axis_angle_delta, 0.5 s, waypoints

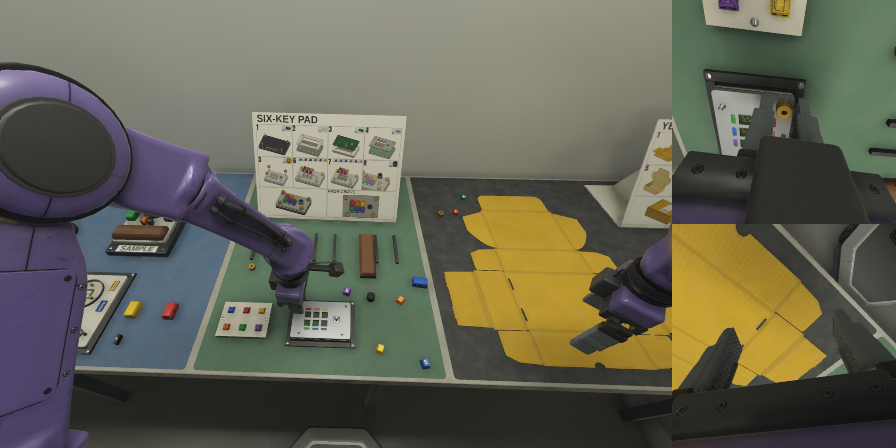R 336 -440 153, 0 0 -100, -77 64 0, 94. L 416 94 37, 0 0 -100, 100 -9 0, 23. Base. Camera 128 1 636, 66 1 -75, 2 -100 0

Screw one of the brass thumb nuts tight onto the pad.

right position: 0.0 0.0 0.0
left position: 0.1 0.1 0.0; rotation: 0.00 0.00 1.00 34.3
base: 0.0 0.0 0.0
